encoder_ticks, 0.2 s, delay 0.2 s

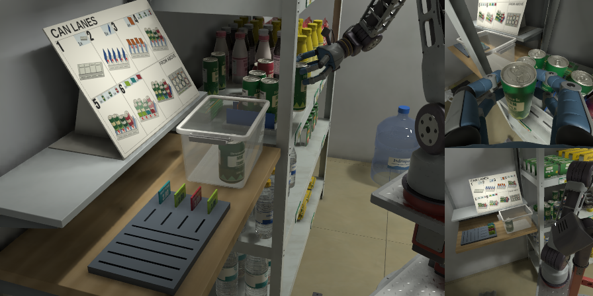R joints 120 21 119 -112 -79 131, 294 -478 178, 87 -31 -37, -34 -94 -1, 49, tips 18 -32 146, 18 32 146, -18 32 146, -18 -32 146. Torso joints 351. Base. Camera 1387 407 600, -59 -68 -44, -75 66 -1
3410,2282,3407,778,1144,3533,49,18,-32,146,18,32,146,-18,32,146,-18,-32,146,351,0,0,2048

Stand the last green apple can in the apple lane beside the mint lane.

3399,2338,3347,795,1146,3537,34,18,-8,139,18,-2,135,-18,-1,134,-18,1,134,351,0,0,2048
